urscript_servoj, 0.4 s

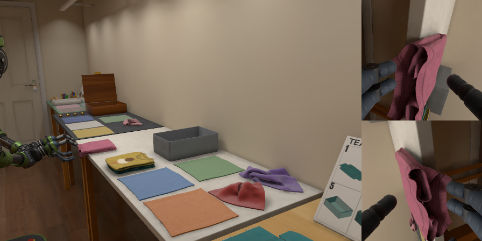R joints -58 -23 93 -123 -71 -53, 419 -46 29, 95 5 -30, -31 7 -95, 59, tips 0 -39 146, 12 37 146, -12 38 147. L joints -52 -25 95 -129 -65 -47, 427 63 30, 95 -9 -30, 31 6 95, 60, tips 0 39 145, 12 -38 146, -12 -38 147. Torso joints 598. Base. Camera 114 -1757 538, 50 84 -21, 86 -52 -3
servoj([-1.0172, -0.3974, 1.6255, -2.1488, -1.2434, -0.9291]) # right
rq_move(135) # right
set_thumb([0.000, -0.039, 0.146]) # right
set_index([0.012, 0.037, 0.146]) # right
set_middle([-0.012, 0.038, 0.147]) # right
servoj([-0.8998, -0.4416, 1.6551, -2.2466, -1.1289, -0.8196]) # left
rq_move(134) # left
set_thumb([0.000, 0.039, 0.145]) # left
set_index([0.012, -0.038, 0.146]) # left
set_middle([-0.012, -0.038, 0.147]) # left
set_torso([0.598])
set_base([0.000, 0.000, 0.0000])

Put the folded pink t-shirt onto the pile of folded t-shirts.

servoj([-1.0221, -0.4026, 1.6360, -2.1051, -1.2242, -0.9459]) # right
rq_move(108) # right
set_thumb([0.000, -0.047, 0.146]) # right
set_index([0.012, 0.045, 0.146]) # right
set_middle([-0.012, 0.044, 0.147]) # right
servoj([-0.9091, -0.4470, 1.6667, -2.1973, -1.1044, -0.8479]) # left
rq_move(109) # left
set_thumb([0.000, 0.046, 0.145]) # left
set_index([0.012, -0.044, 0.146]) # left
set_middle([-0.012, -0.045, 0.147]) # left
